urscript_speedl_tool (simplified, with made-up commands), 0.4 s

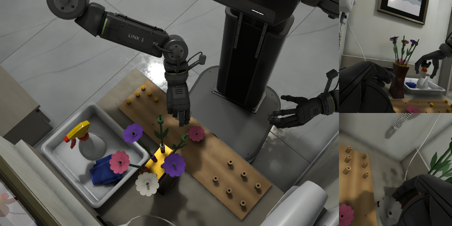R -24 985 406, -5 99 -12, 12 -12 -99, 48, tips 14 10 104, 18 71 106, 3 71 105, -8 34 55, -18 33 50. L 254 987 420, -82 47 33, 53 40 75, 81, tips 13 11 103, 17 -89 104, 3 -90 106, -11 -90 102, -24 -88 86. Base. Camera 1912, -6 92 38, 100 6 0

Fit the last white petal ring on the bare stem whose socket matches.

right: speedl(in_tool([-0.039, 0.081, -0.204, -0.25, -0.10, -0.54]), a=5)
right: rq_move(151)
right: set_thumb([0.000, 0.000, 0.000])
right: set_index([0.000, 0.000, 0.000])
right: set_middle([0.000, 0.000, 0.000])
right: set_ring([0.000, 0.000, 0.000])
right: set_little([0.000, 0.000, 0.000])
left: speedl(in_tool([0.000, 0.000, 0.000, 0.00, 0.00, 0.00]), a=5)
left: rq_move(0)
left: set_thumb([0.000, 0.000, 0.000])
left: set_index([0.000, 0.000, 0.000])
left: set_middle([0.000, 0.000, 0.000])
left: set_ring([0.000, 0.000, 0.000])
left: set_little([0.000, 0.000, 0.000])
set_base([0.000, 0.000, 0.000])
